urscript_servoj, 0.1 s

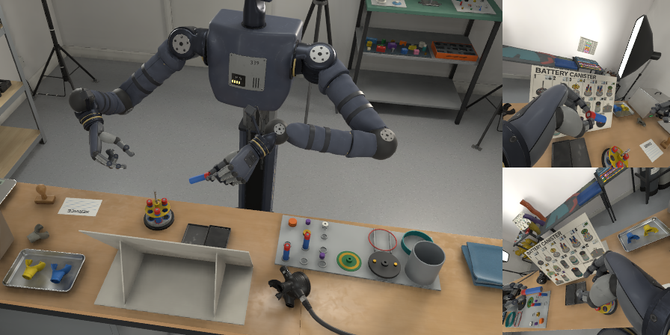R joints 21 44 4 108 82 -78 61, 525 -245 276, -4 91 -42, 92 -13 -37, 15, tips 15 26 125, 15 68 126, 6 43 74, -10 40 66, -21 39 60. L joints 60 47 -71 128 21 -49 118, 515 11 278, 20 -81 -55, -98 -16 -12, 4, tips 15 -34 124, 15 -61 125, 7 -45 63, -10 -42 56, -22 -42 51. Torso joints 829. Base. Camera 1375 335 1112, -73 -18 -66, -26 96 3
servoj([0.3630, 0.7595, 0.0622, 1.8816, 1.4376, -1.3681, 1.0691]) # right
rq_move(215) # right
set_thumb([0.015, 0.026, 0.125]) # right
set_index([0.015, 0.068, 0.126]) # right
set_middle([0.006, 0.043, 0.074]) # right
set_ring([-0.010, 0.040, 0.066]) # right
set_little([-0.021, 0.039, 0.060]) # right
servoj([1.0466, 0.8203, -1.2311, 2.2270, 0.3723, -0.8595, 2.0558]) # left
rq_move(243) # left
set_thumb([0.015, -0.034, 0.124]) # left
set_index([0.015, -0.061, 0.125]) # left
set_middle([0.007, -0.045, 0.063]) # left
set_ring([-0.010, -0.042, 0.056]) # left
set_little([-0.022, -0.042, 0.051]) # left
set_torso([0.829])
set_base([0.000, 0.000, 0.0000])

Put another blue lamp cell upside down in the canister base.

servoj([0.3823, 0.6704, 0.0504, 1.8522, 1.4965, -1.3269, 1.0395]) # right
rq_move(214) # right
set_thumb([0.015, 0.025, 0.125]) # right
set_index([0.015, 0.068, 0.125]) # right
servoj([0.9970, 0.7497, -1.1682, 2.2120, 0.2697, -0.8277, 2.1722]) # left
rq_move(255) # left
set_thumb([0.017, -0.049, 0.118]) # left
set_index([0.018, -0.046, 0.119]) # left
set_ring([-0.011, -0.042, 0.057]) # left
set_little([-0.021, -0.042, 0.051]) # left
set_base([0.000, 0.000, 0.0006])
